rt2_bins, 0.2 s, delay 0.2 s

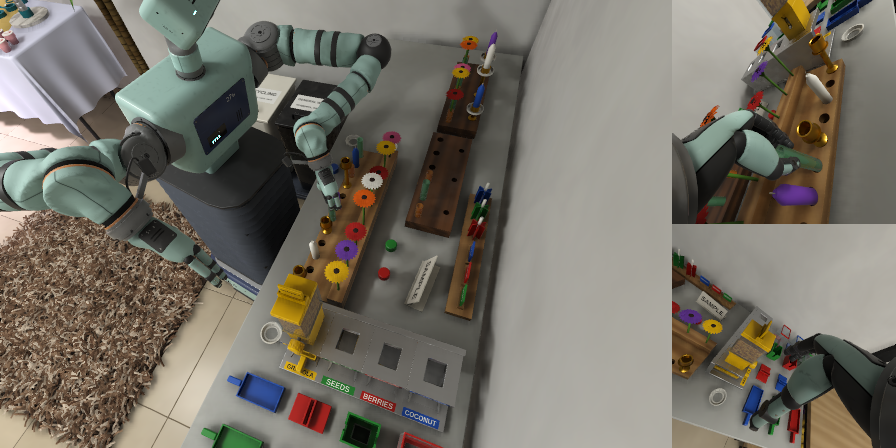R 429 -366 392, -2 6 -100, 100 -2 -2, 81, tips 13 -10 103, 18 89 104, 3 90 105. L 421 8 101, 0 0 -100, -88 48 0, 13, tips 13 -27 104, 17 -51 104, 4 -53 105. Base. Camera 793 -448 898, -34 43 -84, 85 53 -7

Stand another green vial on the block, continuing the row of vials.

0 128 128 128 128 128 128 0 128 128 128 128 128 128 128 128 128 130 131 164 128 128 128 255 128 127 127 128 129 128 128 129 128 128 128 128
